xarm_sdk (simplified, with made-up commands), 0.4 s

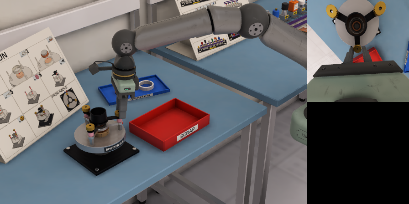R 635 -364 998, 10 -4 -99, -46 -89 0, 27. Base. Camera 1445 668 1810, -58 -63 -51, -73 68 -2
arm.set_servo_cartesian([635.2, -363.8, 998.2, -179.8, -6.0, -27.4])
arm.set_gripper_position(208)
base.move(0.0, 0.0, 0.0)

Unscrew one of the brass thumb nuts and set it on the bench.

arm.set_servo_cartesian([653.8, -368.3, 999.3, -179.9, -6.0, -27.3])
arm.set_gripper_position(202)
